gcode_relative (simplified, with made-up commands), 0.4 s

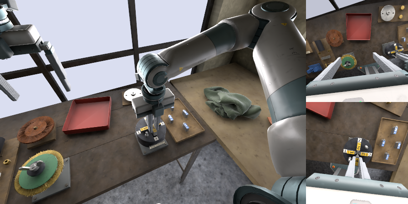R 423 -114 932, 0 0 -100, 12 -99 0, 13. L 519 199 1123, 0 0 -100, 0 -100 0, 128. Base. Camera 133 -23 1389, 67 -20 -72, -29 -96 0

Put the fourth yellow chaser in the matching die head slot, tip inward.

T1 G91 G1 X-0.2 Y0.6 Z-8.9 A0.0 B0.0 C0.0 S0.1
